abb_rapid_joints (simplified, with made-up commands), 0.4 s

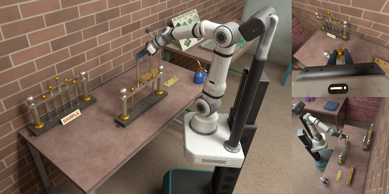R joints 44 -10 122 54 40 103, 466 -228 1211, 77 -1 -64, -2 -100 0, 24. Torso joints 492. Base. Camera 307 1081 1864, 7 -81 -58, -100 -9 1
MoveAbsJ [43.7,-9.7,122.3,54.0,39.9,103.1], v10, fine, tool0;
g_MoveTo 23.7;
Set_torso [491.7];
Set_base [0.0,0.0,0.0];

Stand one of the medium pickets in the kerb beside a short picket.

MoveAbsJ [43.7,-6.0,129.4,66.2,34.5,87.8], v200, fine, tool0;
g_MoveTo 0.1;
Set_base [0.2,0.0,0.0];
